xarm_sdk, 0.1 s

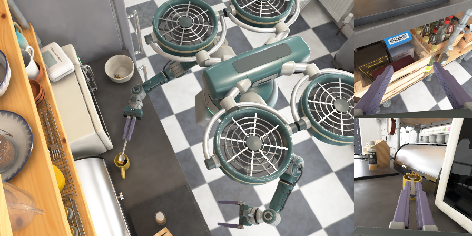R 478 -77 996, 56 83 -1, 83 -56 -1, 9. L 218 369 865, 66 -44 -61, -47 -88 13, 80. Camera 469 435 2260, -17 -37 -91, -92 40 1
right.set_servo_cartesian([477.6, -77.3, 996.0, -140.6, -89.5, 16.6])
right.set_gripper_position(91)
left.set_servo_cartesian([217.8, 368.9, 864.8, 168.1, -51.2, -18.7])
left.set_gripper_position(850)

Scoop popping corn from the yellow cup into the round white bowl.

right.set_servo_cartesian([475.1, -80.6, 995.8, -3.4, -84.8, -120.6])
right.set_gripper_position(0)
left.set_servo_cartesian([218.0, 368.7, 864.8, 168.1, -51.3, -18.6])
